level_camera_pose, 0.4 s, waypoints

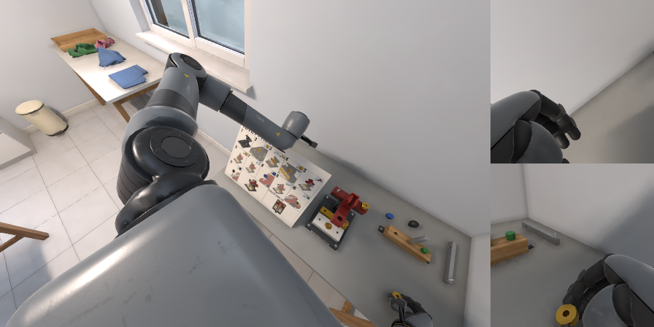R 526 731 -58, 18 84 52, 96 -4 -26, 18, tips 16 30 123, 25 67 125, 6 62 124, -14 43 56. L 199 558 511, -17 98 9, -50 -1 -86, 35, tips 16 -21 124, 26 -72 125, 6 -73 125, -13 -40 67. Base. Head 50 55. Camera 1534, 0 82 57, 100 0 0
R631683235518584552596496474018t500500500i500500500m500500500r500500500 L550640378483598509450499414035t500500500i500500500m500500500r500500500 B500500500 E500500

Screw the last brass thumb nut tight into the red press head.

R631684236518584552596496474003t504521493i499484495m500494497 L550640378483598509450499414034
